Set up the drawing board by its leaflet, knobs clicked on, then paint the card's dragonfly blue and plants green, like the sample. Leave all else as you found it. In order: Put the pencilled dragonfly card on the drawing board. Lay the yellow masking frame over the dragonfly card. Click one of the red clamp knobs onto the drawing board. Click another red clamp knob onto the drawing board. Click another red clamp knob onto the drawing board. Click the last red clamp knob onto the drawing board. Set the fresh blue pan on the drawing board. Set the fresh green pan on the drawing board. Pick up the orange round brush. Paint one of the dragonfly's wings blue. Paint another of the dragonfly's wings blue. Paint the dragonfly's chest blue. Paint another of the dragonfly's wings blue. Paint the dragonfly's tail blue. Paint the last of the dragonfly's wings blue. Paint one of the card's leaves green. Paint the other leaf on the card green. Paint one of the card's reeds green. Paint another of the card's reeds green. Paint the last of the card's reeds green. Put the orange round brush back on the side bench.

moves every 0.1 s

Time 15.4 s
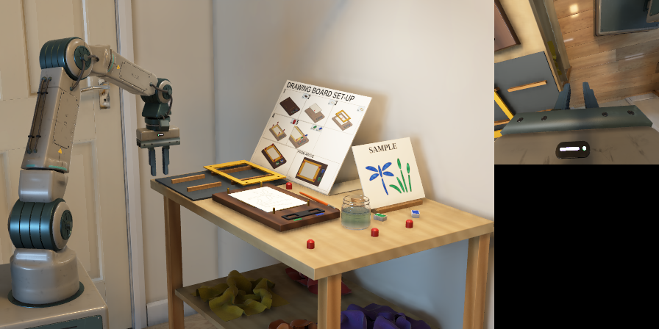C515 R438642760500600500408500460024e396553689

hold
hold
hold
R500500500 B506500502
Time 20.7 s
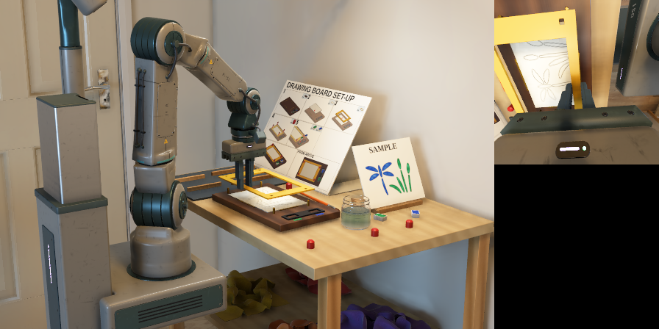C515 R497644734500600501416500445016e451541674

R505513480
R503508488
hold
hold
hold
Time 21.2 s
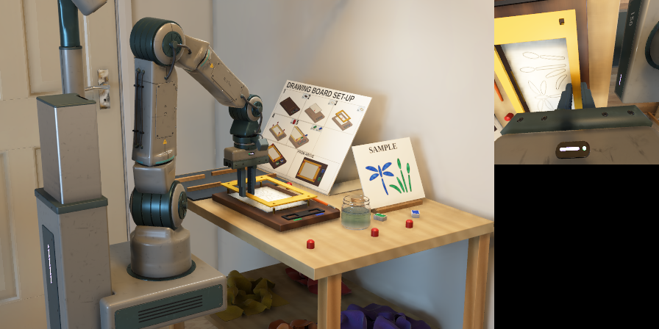C515 R498648729500600500416500445016e451541672

R500501500
R500502500500499500500
R499503500
R500503500
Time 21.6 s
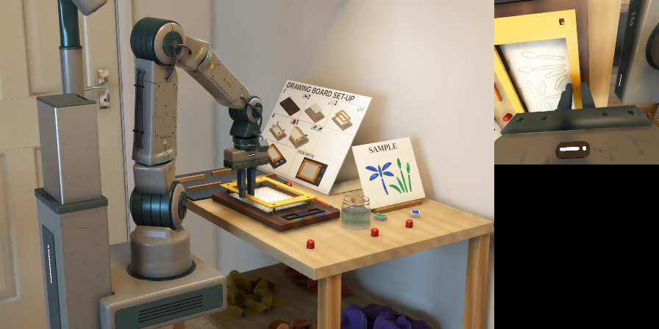C515 R498649729500600500417500444016e451541673

R500504500
R500505500
R500505500
R500505500
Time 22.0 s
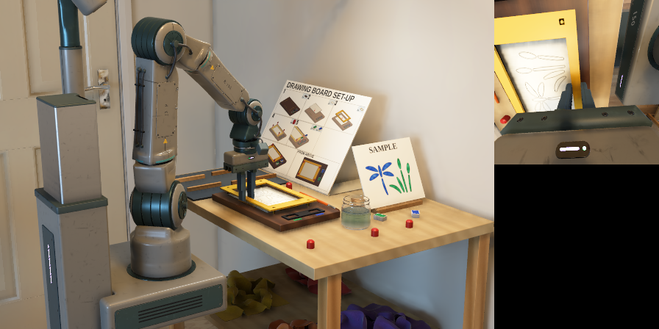C515 R498651729500600500417500444016e451541674

R500505500
R500505500
R500504500
hold
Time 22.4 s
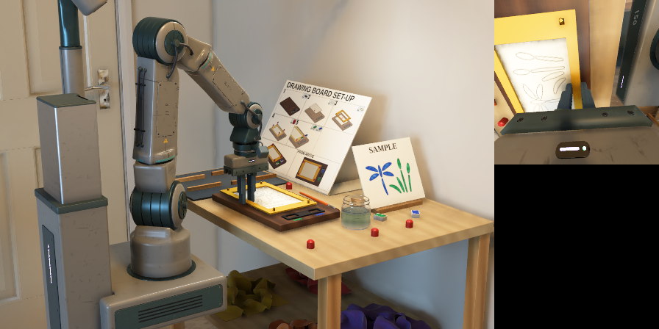C515 R498653729500600500417500444016e452541676

hold
hold
R500500500500500499517
hold
R500500500500500500500
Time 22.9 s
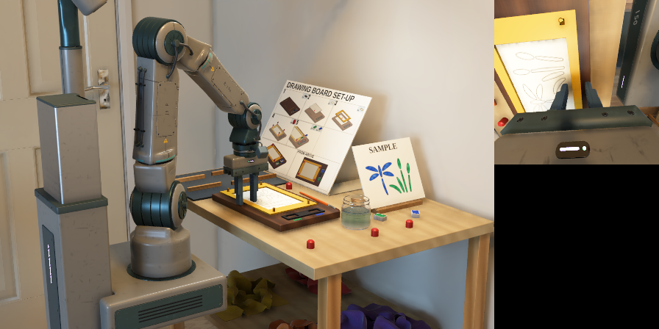C515 R498653729501600500417500444033e452541676

hold
R503494495500497500500
R507483486500493500500
R514479474500485500500e497502468
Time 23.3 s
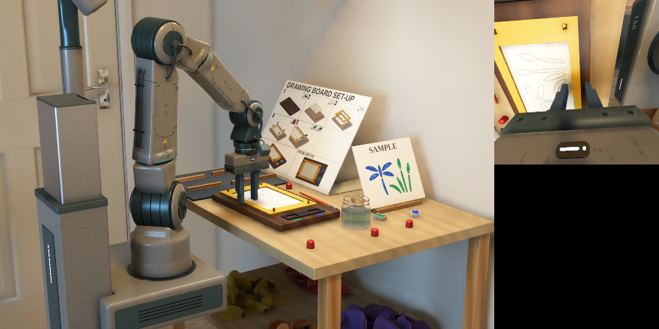C515 R499650727500600500419500441033e451541672

R520484463500476500500
R525491456500469500500
R526496453500467500500
R526498453499466499500e501504478
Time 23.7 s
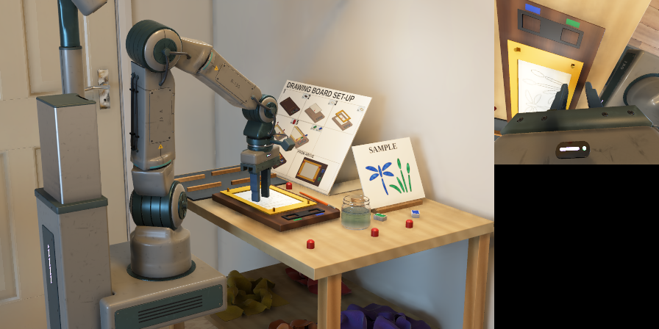C515 R508645710500600501448501414033e450543660

R526499453499466499500e503504479
R526499453499466499500e505505479
R526500453499467499500e506506479
R526500453499467500500e509508476
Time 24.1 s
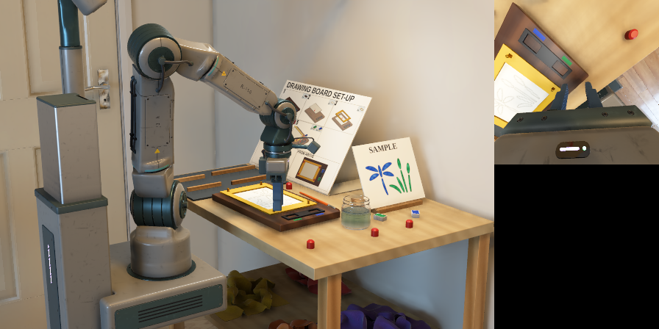C515 R519645691500600501493501400033e452545651

R527500452499466500500e511511471
R527502452499468499500e513514467
R526504453500471499500e514516464
R523507458500477499500e514517467
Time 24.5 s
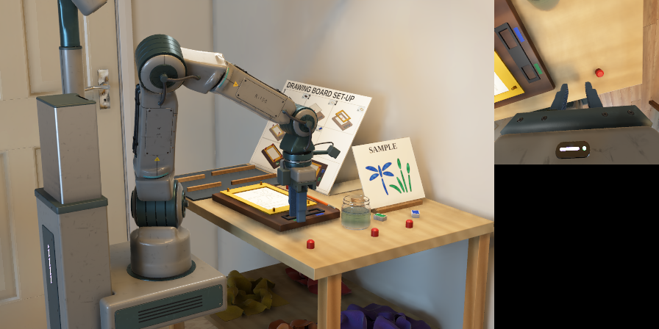C515 R528645674500600501533501405033e457550637

R520509466499483500500e513515474
R513507478499490499500
R506503490499495499500
hold
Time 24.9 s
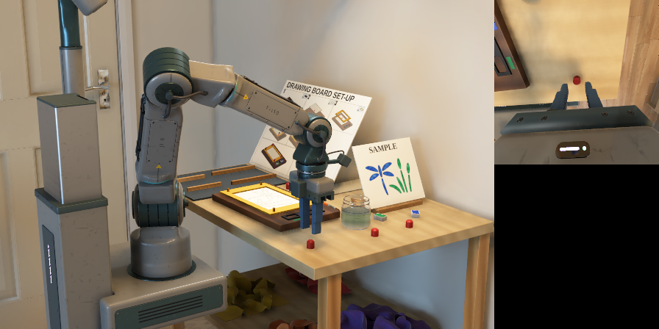C515 R535648661500600501553501415033e460555629

hold
R501500500
hold
hold
R500510501
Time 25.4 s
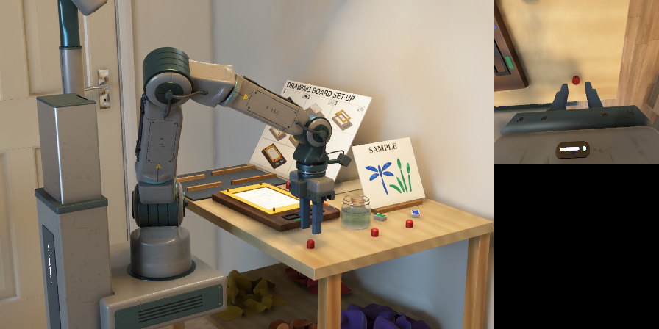C515 R535648661500600500553500415033e460555630

R500520501
R500524501
R499520500
R499512500
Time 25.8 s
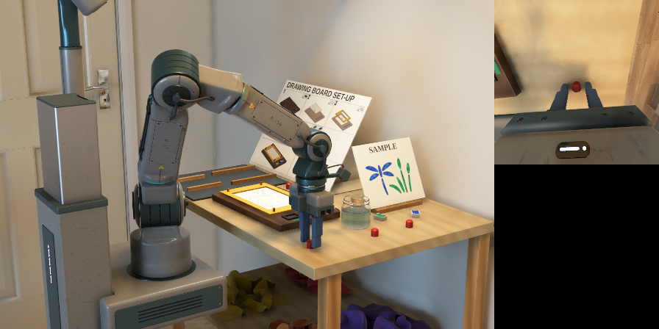C515 R535657662500600500553500415033e465556629

R500504500
hold
hold
R500500500500500500467
hold
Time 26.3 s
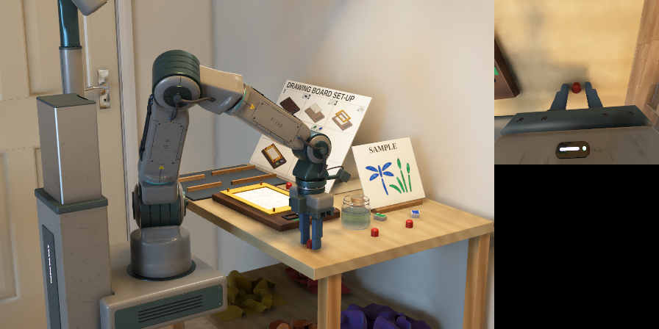C515 R535658662500600500553500415031e465556629

hold
hold
R499498501
R498488505
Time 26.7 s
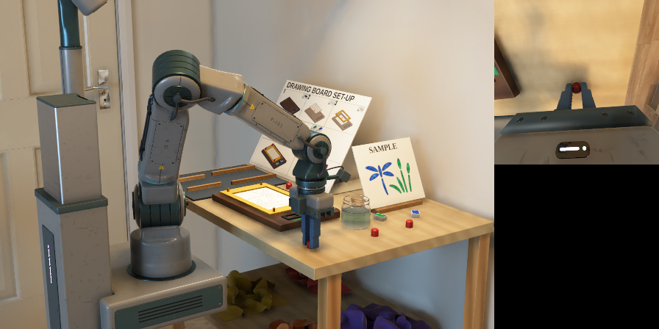C515 R535657662500600500553500415017e465556629

R495476511
R490470523
R485472535e487489516
R481481546e492490518
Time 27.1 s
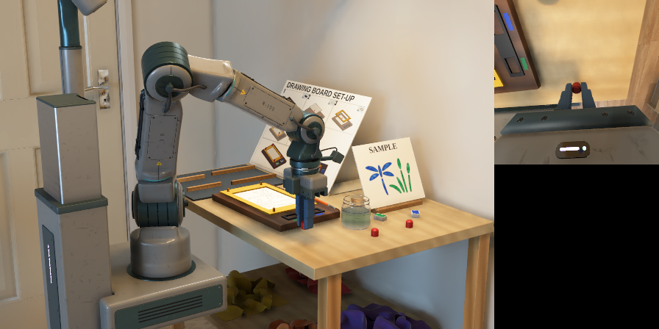C515 R531647670501600500553500415017e459552634

R478489552e497490520
R476495555e500490523
R476497555e502490524
R479501550e504492524
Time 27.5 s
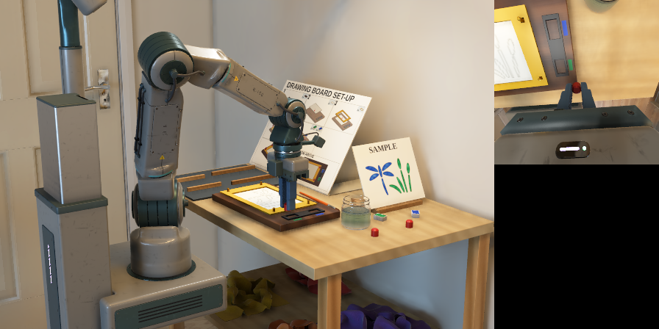C515 R522644692501600500553499415017e458548644

R481504544e505493524
R485507535
R489507527
R494505515
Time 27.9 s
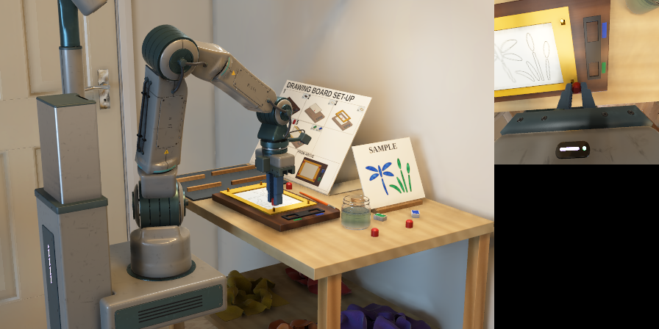C515 R516646706500600500553499415017e460545654

hold
R500500500
hold
hold
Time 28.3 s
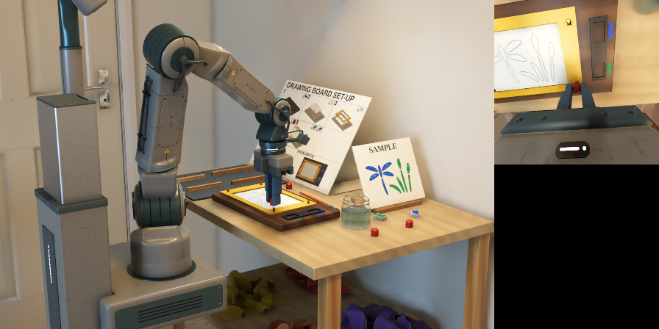C515 R515647708500600500553500415017e460545655

R501502500
R501504499
R501506500
R500505499
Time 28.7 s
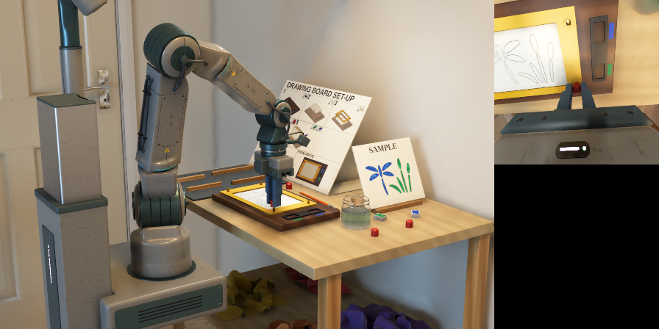C515 R515648708500600500553500415017e460544656

R500504500
R500503500
hold
hold
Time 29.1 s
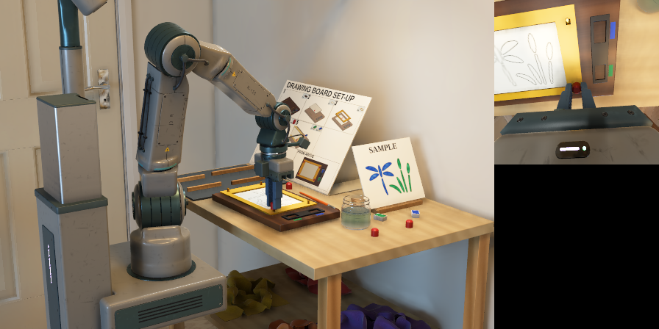C515 R515649708500600500553500415017e460544657

hold
R500503500
R500507500
R500509500
R500509500
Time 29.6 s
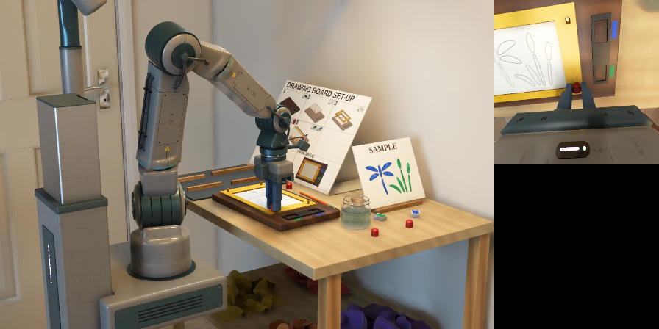C515 R515651708500600500553500415017e461544659

R500509500
hold
R500504500
R500500500
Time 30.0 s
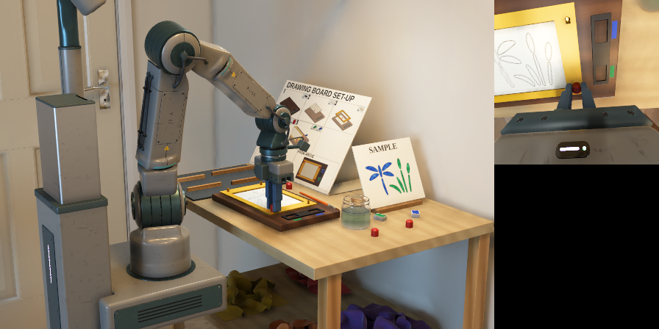C515 R515651708500600500553500415017e460544660

R500499500
R500498500
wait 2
R500500500
hold
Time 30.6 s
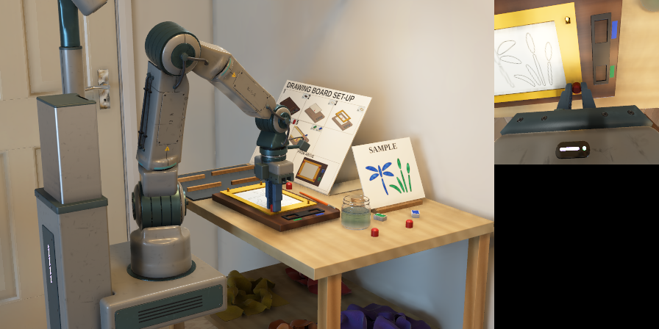C515 R515651708500600500553500415017e460544659

hold
hold
R500500500500500500516
hold
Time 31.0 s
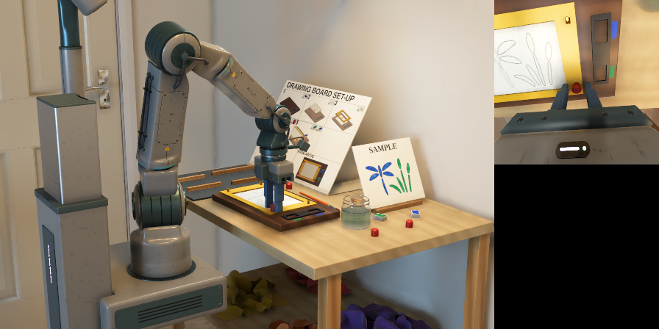C515 R515651708500600500553500415033e460544659

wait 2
R500499500
R501487499
R503472498
R514463493
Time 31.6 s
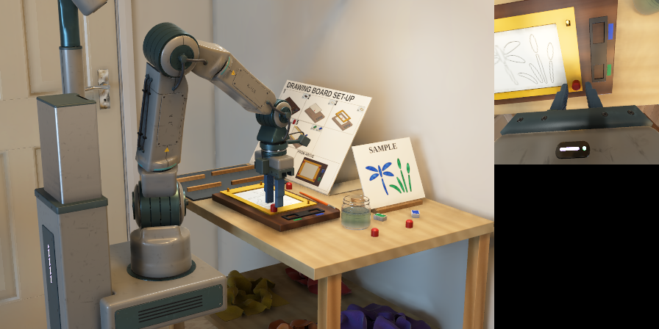C515 R516646708500600500553500415033e459544655

R528463487e502504487
R543470481e510502500
R553480476e518501510
R558488473e528503508
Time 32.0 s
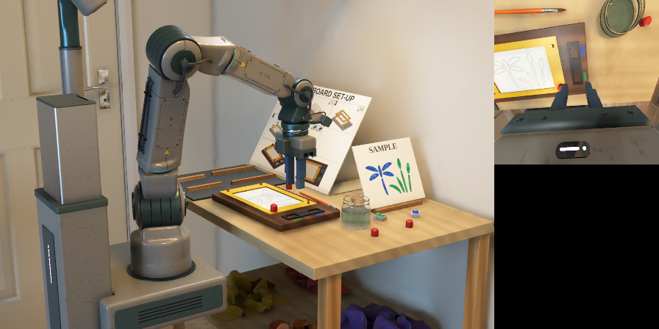C515 R531633701500600501553500415033e463546654

R560491472e539510494
R561494471
R561498472
R559505473
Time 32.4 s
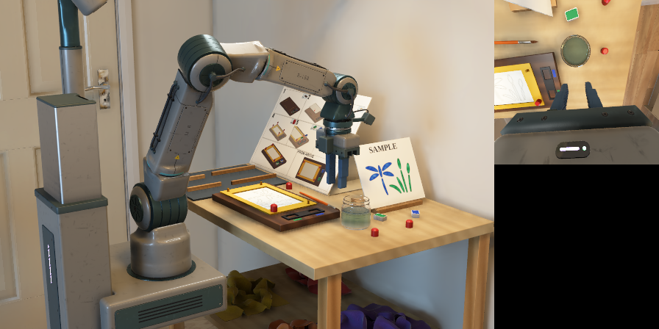C515 R555630689500600501553501415033e480552648

R555512474
R544524480
R530535487
R516538494
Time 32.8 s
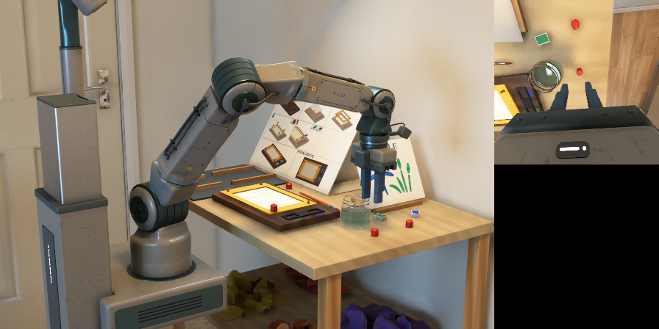C515 R573639681500600500553501415033e497563642

R506534497500500500500
R501521500
R500509500
hold
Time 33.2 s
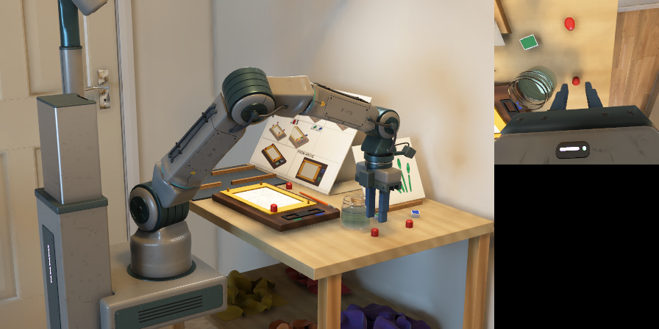C515 R575648680499600501553501415033e501567640

hold
R499510501
R498520501
R499524500
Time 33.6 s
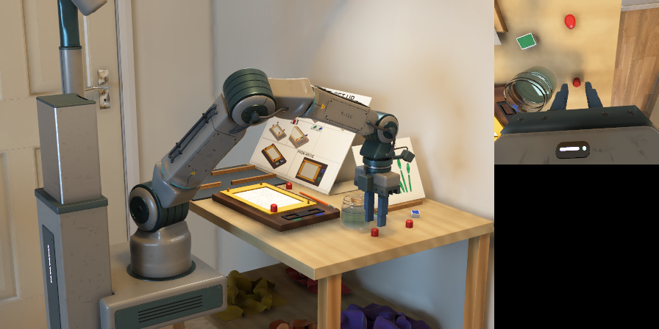C515 R575651680500600500553501415033e501568640

R500519500
R500511500
R500504500
hold
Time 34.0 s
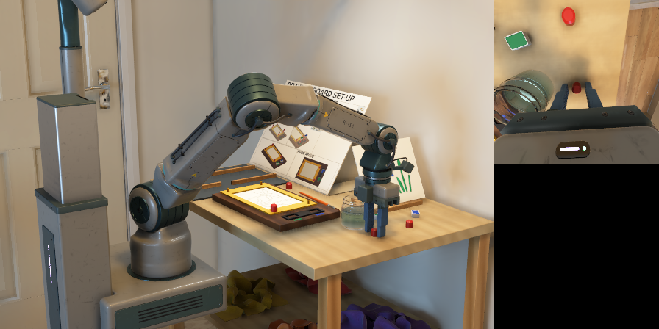C515 R575658680500600500553501415033e503569639

hold
R500500500499500500467
Re499497504
hold
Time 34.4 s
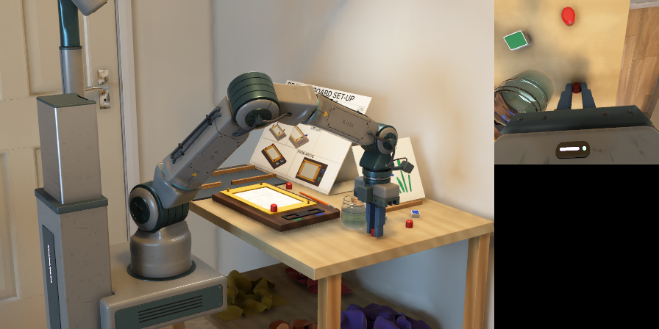C515 R575658680500600500553500415017e503569640

hold
R500497500
R499486502
R497472503
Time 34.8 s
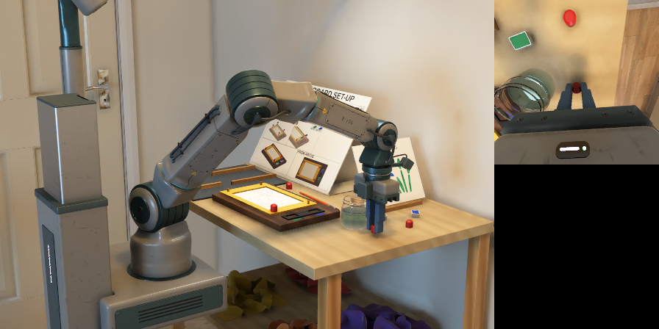C515 R575656681500600500553500415017e502568641

R495460504
R494454507
R488456515
R480463523
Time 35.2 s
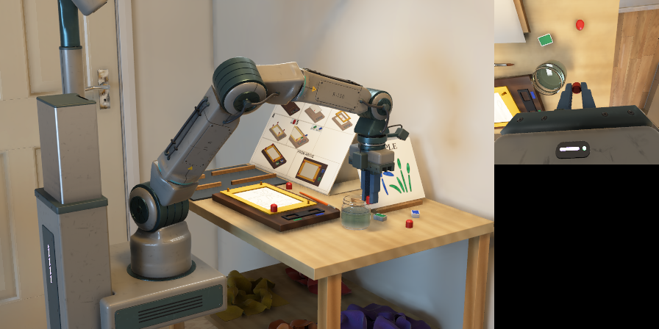C515 R571637685500600500553500415017e496562644

R470476534e478480519
R463489543501500500500e478480521
R460498549e480482522
R460501548
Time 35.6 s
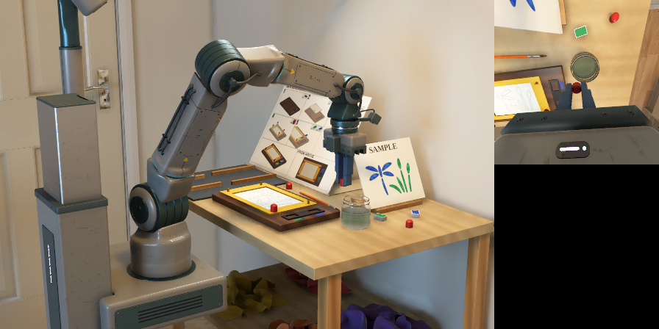C515 R556632702500600500553500415017e487554652

R461508545
R464514541
R470522534
R476526529
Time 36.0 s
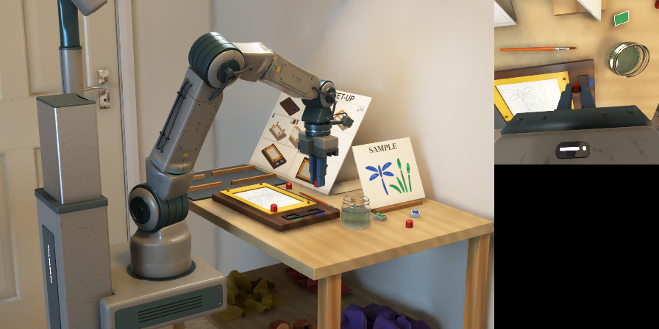C515 R542639718500600500553500415017e484550659

R482526521
R487523515
R493514508
hold
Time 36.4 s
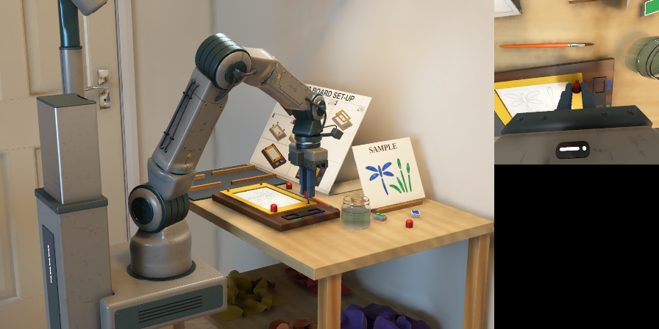C515 R538647724500600500553500415017e487551662

hold
hold
hold
R501502500
R501504500
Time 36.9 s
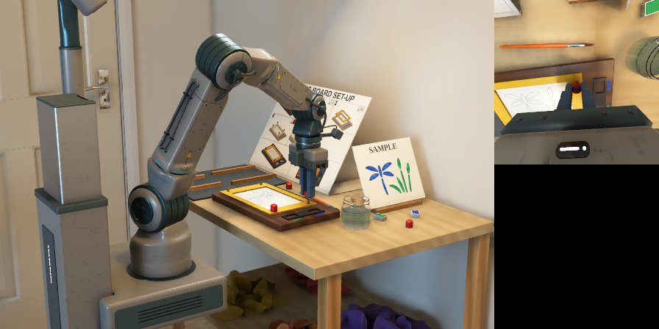C515 R538647724500600500553500415017e487551662

R501505500
R500505499
R500504499
R500503500
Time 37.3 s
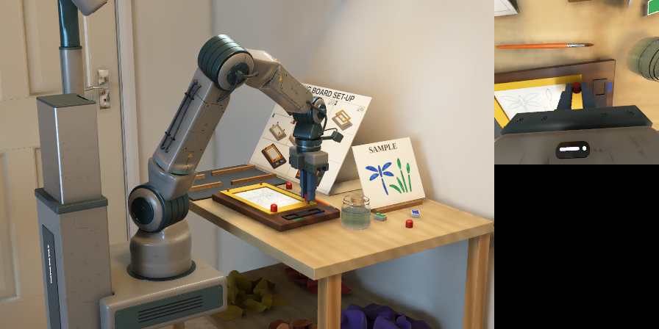C515 R538649723500600500553500415017e488552662

hold
hold
R500500500
R501497500
hold
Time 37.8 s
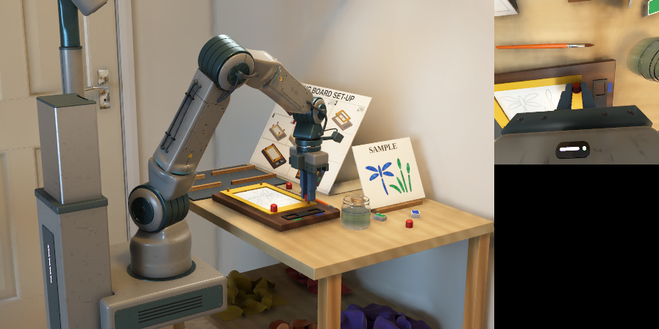C515 R538649724500600500553500415017e488552662

hold
R500502500
R500503500
R500504500
